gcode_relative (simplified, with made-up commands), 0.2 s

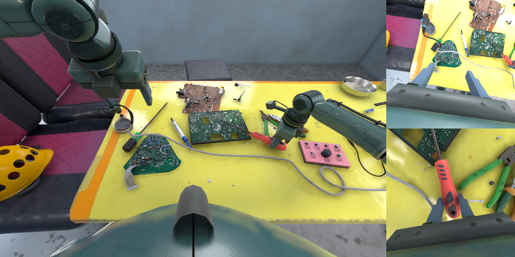R 519 -311 634, 8 10 -99, 86 -52 2, 35. L 418 143 917, 35 0 -93, 0 -100 0, 76. Base. Head 0 48. Camera 108 0 1163, 67 0 -74, 0 -100 0

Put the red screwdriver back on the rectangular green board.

T1 G91 G1 X0.0 Y-0.1 Z-3.6 A0.0 B0.0 C0.0 S0.0
